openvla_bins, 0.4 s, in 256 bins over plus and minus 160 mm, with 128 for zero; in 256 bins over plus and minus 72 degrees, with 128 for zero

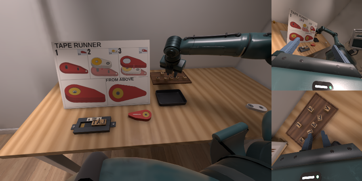R 208 -95 578, 30 36 88, 82 38 -43, 30. L -421 20 76, 73 -37 58, 65 9 -75, 110. Base. Head -19 42. Camera 394, 0 -75 -67

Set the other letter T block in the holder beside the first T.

121 123 155 128 111 113 70 128 128 128 128 128 128 255 128 128 128 128 128
